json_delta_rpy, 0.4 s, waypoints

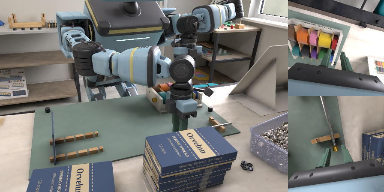R 673 -85 31, 8 -1 -100, 98 -16 8, 34. L 430 139 102, 21 -3 -98, 15 99 0, 30. Base. Camera 1150 -496 454, -78 45 -44, 49 87 2

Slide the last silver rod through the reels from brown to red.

{"right": {"position": {"x": 0.3, "y": 0.3, "z": -5.9}, "grip": 0.00}, "left": {"position": {"x": -0.1, "y": 0.0, "z": 0.1}}, "base": {"forward": 0.1, "left": 0.0, "turn_left": 0.0}}
